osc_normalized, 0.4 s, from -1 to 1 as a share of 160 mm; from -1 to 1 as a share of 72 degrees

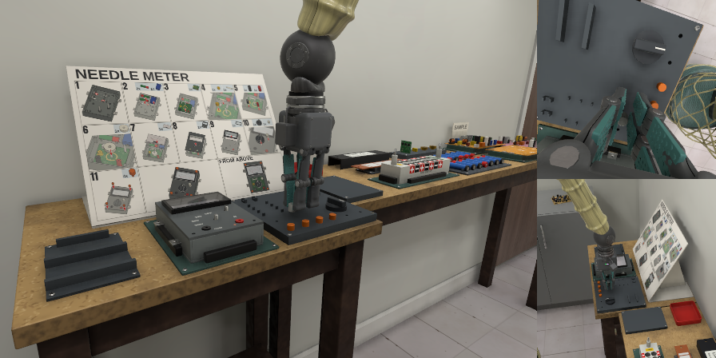R 585 -261 35, 0 0 -100, -95 30 0, 14. Camera 268 216 219, 61 -75 -26, -77 -64 2

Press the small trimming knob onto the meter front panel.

[0.207, 0.371, 0.180, 0.000, 0.000, 0.000, 1.00]
